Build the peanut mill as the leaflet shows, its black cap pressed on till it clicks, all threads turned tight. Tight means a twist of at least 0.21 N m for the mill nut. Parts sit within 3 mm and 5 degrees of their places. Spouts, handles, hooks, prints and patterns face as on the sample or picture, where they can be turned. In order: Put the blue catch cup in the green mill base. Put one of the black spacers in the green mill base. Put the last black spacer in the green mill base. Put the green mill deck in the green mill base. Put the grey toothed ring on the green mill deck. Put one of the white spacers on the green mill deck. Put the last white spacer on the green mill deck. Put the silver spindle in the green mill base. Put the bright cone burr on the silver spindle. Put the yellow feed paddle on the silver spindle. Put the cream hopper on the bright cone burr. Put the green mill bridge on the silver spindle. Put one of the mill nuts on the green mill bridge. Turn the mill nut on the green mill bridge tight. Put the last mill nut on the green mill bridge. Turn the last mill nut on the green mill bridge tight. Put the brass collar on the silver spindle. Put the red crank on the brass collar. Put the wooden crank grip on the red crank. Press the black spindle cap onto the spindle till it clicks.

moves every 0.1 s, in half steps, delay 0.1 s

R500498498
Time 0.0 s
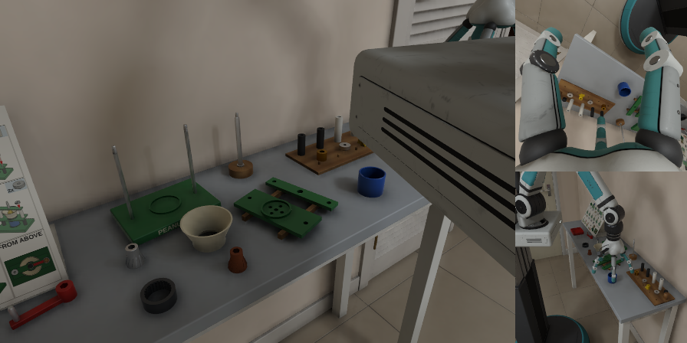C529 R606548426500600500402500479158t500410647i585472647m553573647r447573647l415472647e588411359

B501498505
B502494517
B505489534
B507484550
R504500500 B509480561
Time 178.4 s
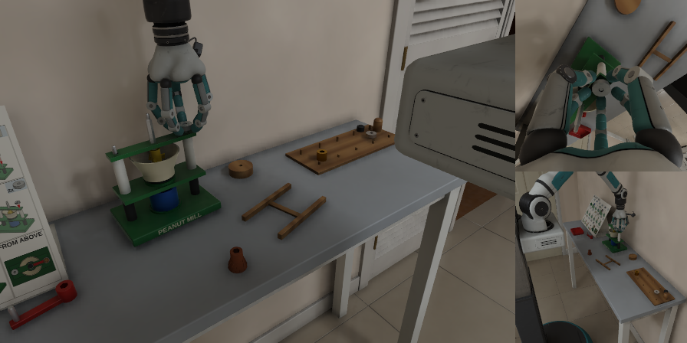C529 R461563415500600501553501415036t500474646i525492647m515521647r485521647l475492647e527436369

R504498498500462500500
hold
hold
Ri499500500l501500500
R502496500500506500500t500503500i495501500m497497500r503497500l504501500
R504496500500510500500t500504500i494501500m497496500r503496500l506502500
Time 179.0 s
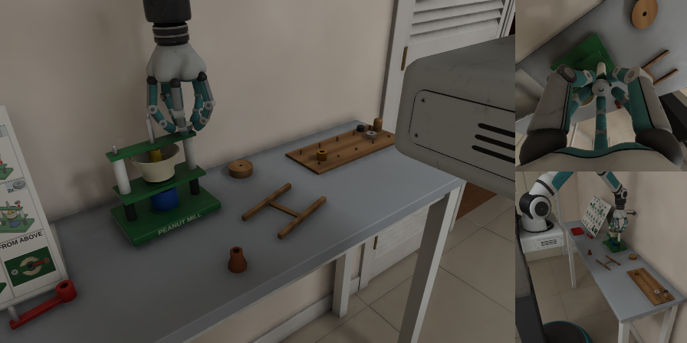C529 R461563414500600501566501425036t500474646i525492647m515521647r485521647l476492647e527436369

R504498500500516500500t500504501i494502500m497496500r503496500
R504498500500524502500t500504501m497496500r503496500l504501500
R502498500500552500500t500501499i497501498m498498498r502497498l504501498
R502498500500582500500t500504497i493503495m495494496r504494496l509503495
R502498500500598500500t500506496i491503495m494492495r505492495l511503494
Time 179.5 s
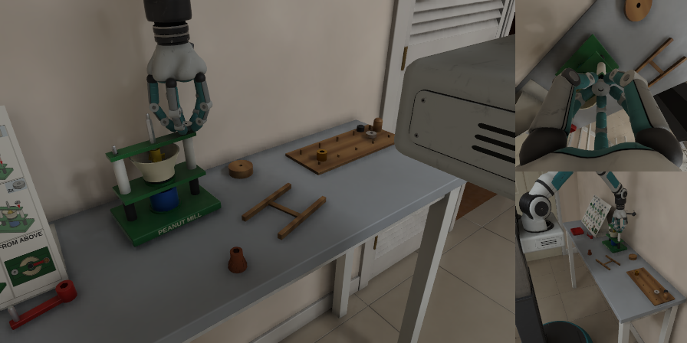C529 R461563414500600500540500408027t500478647i519493647m513517647r488517647l480494647e527436369

R502496500500604500500t500508496i488504494m493491494r505490494l512503493
R502496500500606500500t500508496i487505493m492489493r506488493l514504493
R504496500502608500500t500509495i486506492r506487492l514504492
R504496500502608500500m492489493r506487493
R502496500500606502500
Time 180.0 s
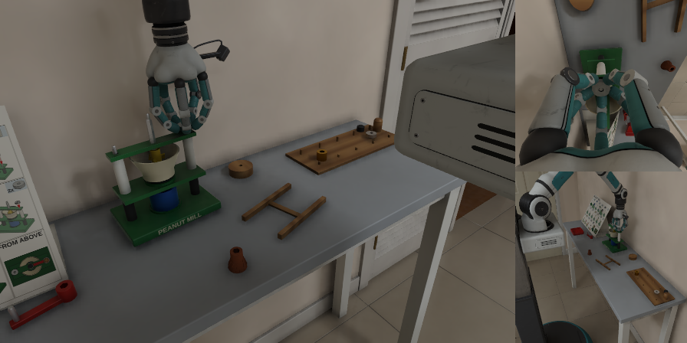C529 R461563414501600501448501415024t500479646i518494646m512516646r489517646l481494646e527436369

R502496500500606502500t500508496
R504496502500608500500
R504496502500608500500
R504496500500606500500
R504496500500606500500
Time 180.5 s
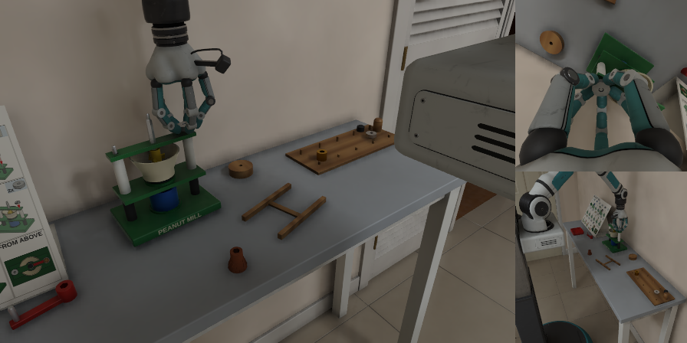C529 R461564414501600500400501496024t500479646i518494646m512516646r490517646l481494646e527437369

R504496500500608500500r505487493l514503493
R504496500500608500500
R504496500500608500500
R504496500500606500500
R504496500500606500500
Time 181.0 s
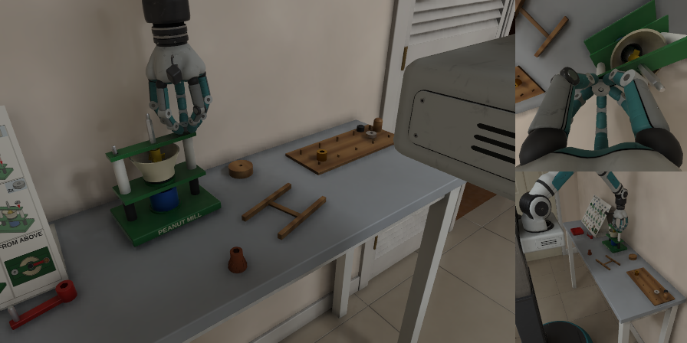C529 R461564414501600499441501581024t500479646i518494646m512516646r489516646l481494646e527437370

R504496500500608500500
R504496500500608500500
R504496500500606500500
R504496500502606500500i487506492m493489493r504487493l514504492
R504496500502606500500
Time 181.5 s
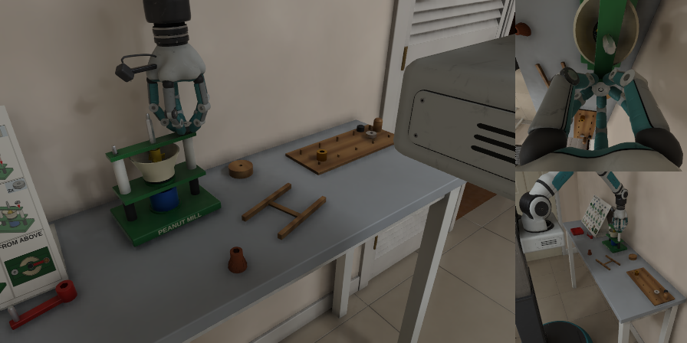C529 R461564414500600499534501594024t500479646i518494646m512516646r489516646l481494646e527437370

R504496500500608502500
R504496500500608502500
R504496500500606500500
R502496500500604500500
R502496500500572500500
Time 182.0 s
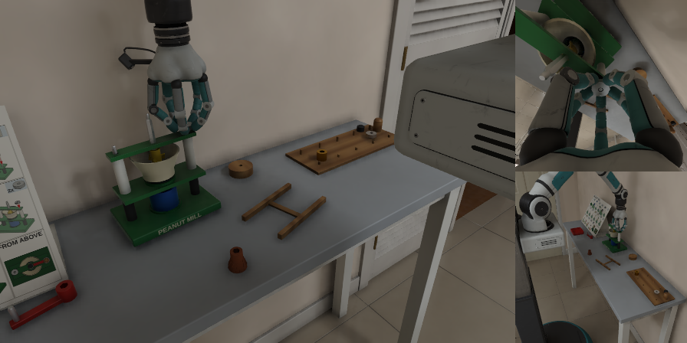C529 R461564415499600500597501524024t500479646i518494646m511516645r488516646l481493646e527436370

R502496500500530500500
hold
hold
R502496500502496500500t500505497i493504496m497493496r503492496l509503495
R502496500500492500500t500501499i499501499m499499499r501499499l502501499
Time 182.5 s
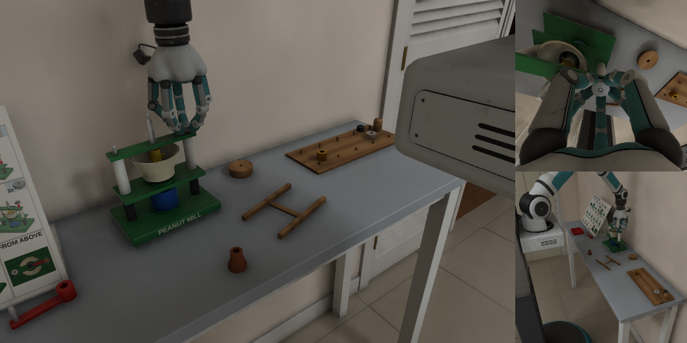C529 R461564415500600500600500502024t500479646i518494646m511516645r488516646l481493646e527436369

R502496498500488500500t500499500i501500500m501500500r500501500l499500500
R504496500500478502500i500499500m501500500
R504496500500448502500t500499500i500499500m501500500r500500499
R504496500500416500500t500499500i501499500r499500500l499500500
R504498500500398500500t500497500i502499500m501501500r498502500l498500500
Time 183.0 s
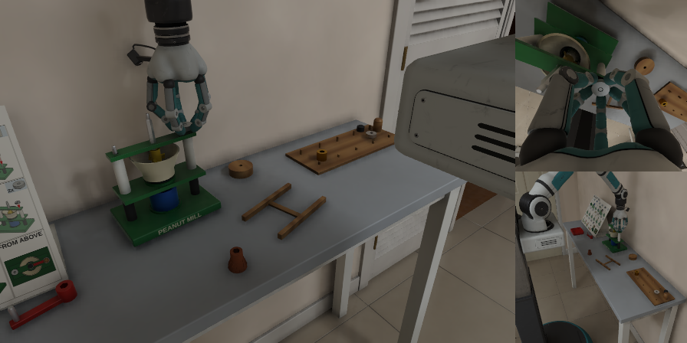C529 R461563415499600500595501531028t500477646i520493646m513518646r487517646l479492647e527436370

R502498498500394500500t500499500i502499499l498500499
R502498500500394500500l499500499
R504498500500392500500t500499500i503499500m501502500r499502500l498499500
R504498500500392500500t500499501
R504498498500394500500t500498501m502502501
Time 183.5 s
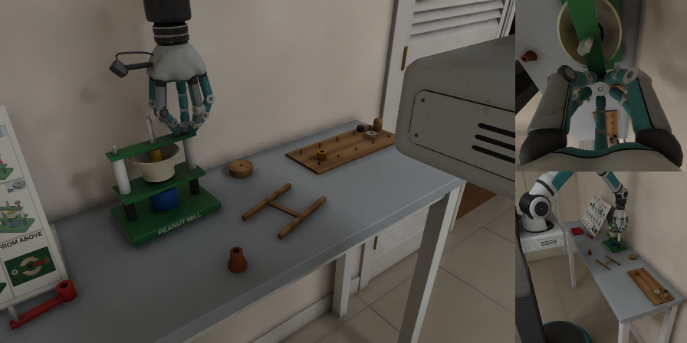C529 R461563415500600499527501596033t500476646i523492646m514519646r485520646l477492646e527437370

R502498498500394500500i501500501r500501501
R504498500500394500500l499500500
R504498500500392500500
R504498500500392500500
R502498500500394500500
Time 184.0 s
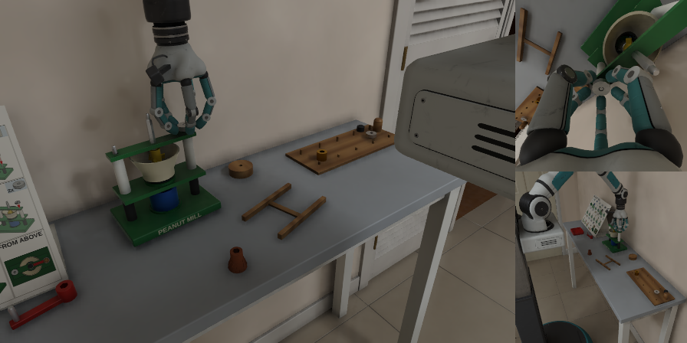C529 R461563414501600500435501576036t500474647i524492647m515520647r485521647l475492646e527437369

R502498500500394500500
R502498498500394500500
R504498498500394500500
R504496500500392500500
R504496500500392500500
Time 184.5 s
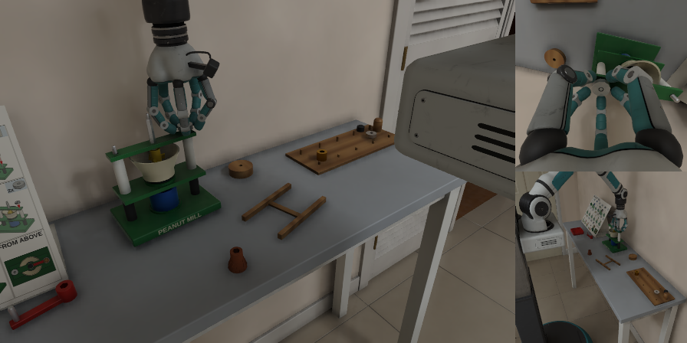C529 R461564414501600500401501489036t500474647i524492647m515520647r485521647l475492646e527437369

R502498500500394500500
R502498500500394500500
R502498500500394500500
R504498500500394500500
R504498500500392500500
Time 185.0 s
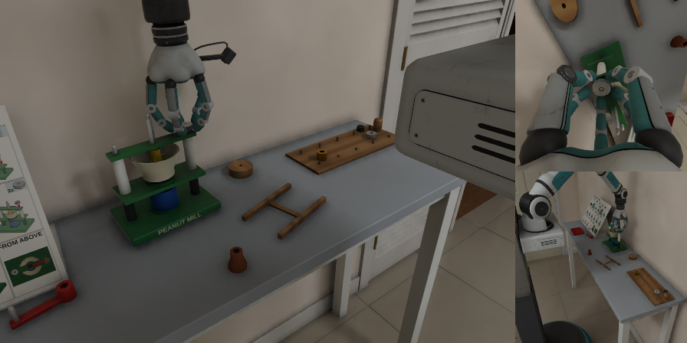C529 R461563414501600501454501411036t500474647i524492647m515520647r485521647l475492646e527436369

R504498500500392500500
R504498500500394500500
R504498500500394500500
R502496500500396502500
R502496498500428502500
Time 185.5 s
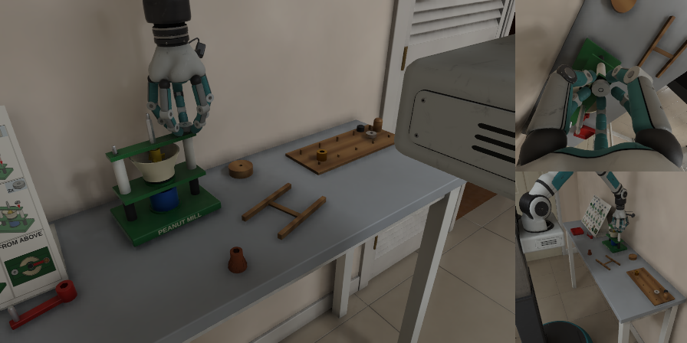C529 R461564415500600501548501412036t500474647i524492647m515520647r485521647l475492646e527436369

R504498498500470500500
hold
R502498500
Rt500501500i499500500m499499500r501499500l501501500
R502496500500504500500t500505500i495502500m497496500r503496500l504502500
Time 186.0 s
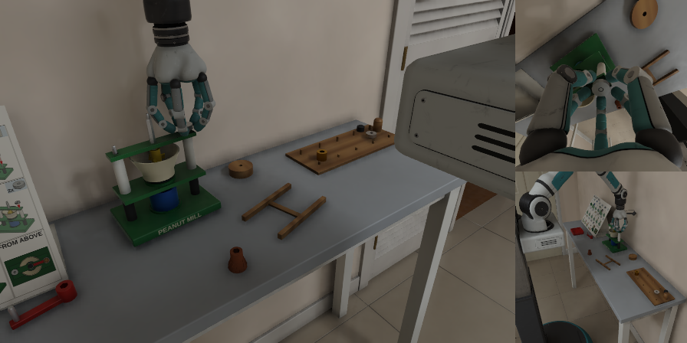C529 R461564414500600501567501425035t500474647i524492647m515520647r485521647l475492646e527436369

R504496500500508500500r503495500
R504496500500514500500t500505500i495502500m496495500r503495500l505501500
R504498500500522500500t500501499i498500499m499498499r501498499l501500499
R502498500500546502500t500505497i494502496m496494496r505494496l506502497
R502498500500576502500t500508495i489504493m493490493r508489492l511504494
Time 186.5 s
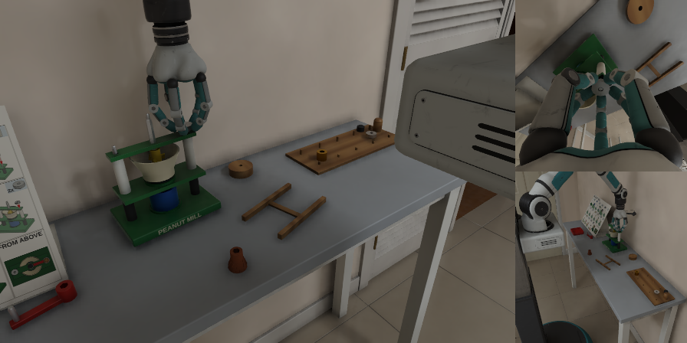C529 R461563414500600501550501413026t500479646i519493646m512516646r488518647l480494646e527436369

R502496500500596500500t500510495i486506492m491489492r509486491l514504493
R502496500500604500500i487506493r508486492
R502496500500606500500r507486492
R502496500500606500500m491490493l512503494
R502496500500608500500i488506493
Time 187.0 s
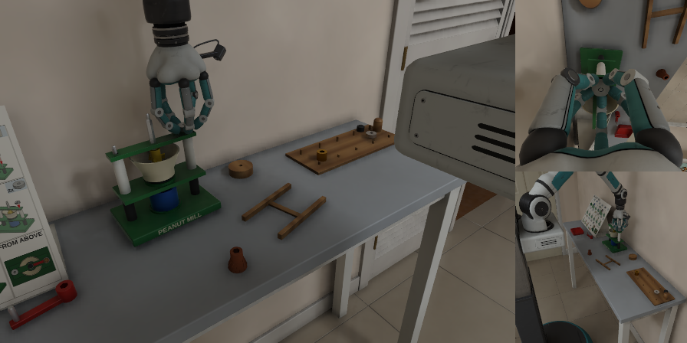C529 R461564414500600500460500408024t500480645i518493645m512515646r489517646l481494645e527436369

R502496500500608500500
R502496502500606500500
R502496502500606500500
R502496502502608500500
R504496502502608500500
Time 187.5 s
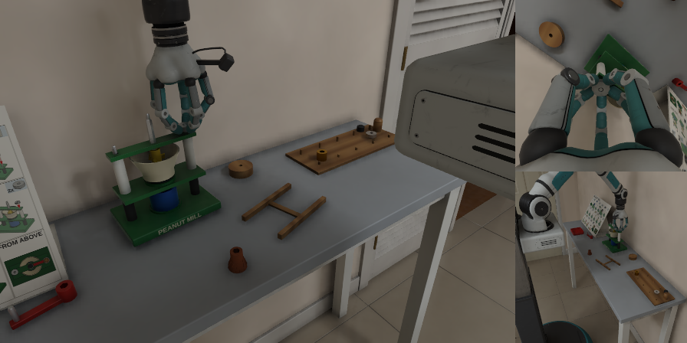C529 R461564414501600500402501482024t500480645i518493646m512515646r489517646l481494645e526437369

R504496502500606500500i488507493r507486492l512503494
R504496502500606502500
R504496502500608502500
R504496502500608500500
R504496502500606500500
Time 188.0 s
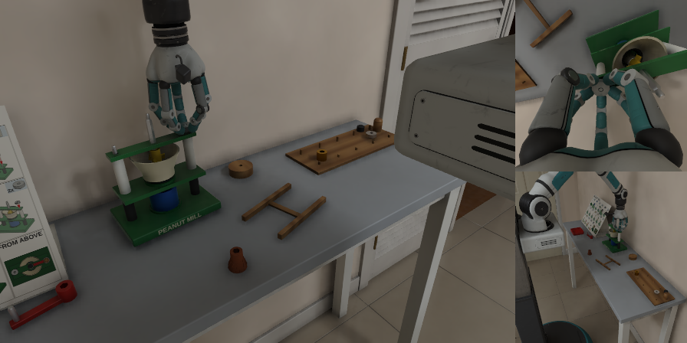C529 R461564414501600499430501572024t500480646i518493646m512515646r488517646l481494645e526437370

R504496500500606500500
R504496500500608500500
R504496500500608500500i489508494r506485492
R504496500500606500500
R504496500500606500500
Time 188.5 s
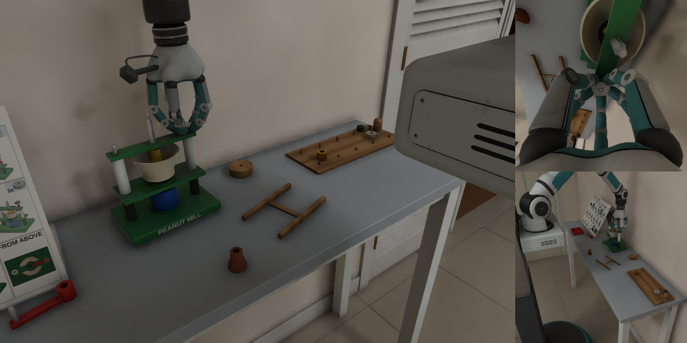C529 R461564414500600499521501598024t500480646i518494646m511515646r488516646l481493646e527437370

R506496499500606500500
R506496499502608502500
R504496500502608500500
R504496498500606500500i489507493m493490494r508486492l512504493
R504496498500606500500
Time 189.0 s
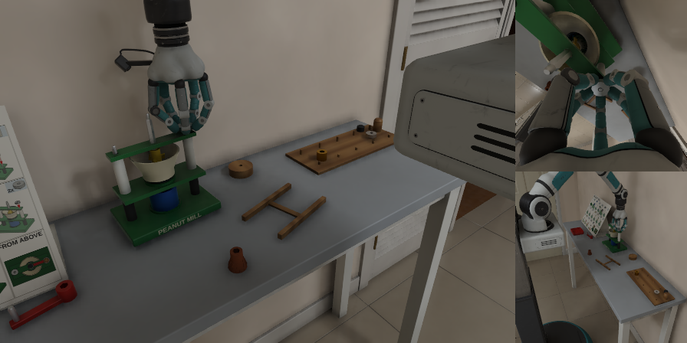C529 R461564415500600500593500537024t500480646i518494646m511516646r487516646l481493646e527437370

R504496500500580500500
R504496498500538500500
hold
hold
R504496498500496500500t500506497i492504496m495493496r506490494l509503496
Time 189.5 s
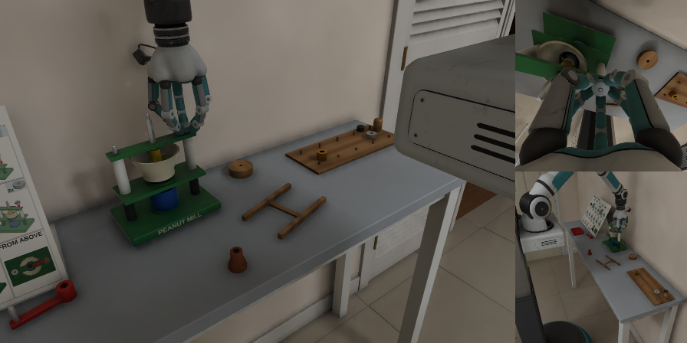C529 R461564415500600500600500502024t500480646i518494646m511515646r487516646l481493645e527436369

R504496498500492500500t500502499i498501499m499498499r502497498l503501499
R504496498500486500500t500499500i501500500m501500500r500501500l499500500
R504496498500476500500
R502496500500446500500t500499500m500501500r499500500
R502498500500416500500i500500499m500501500r499501500l499500500
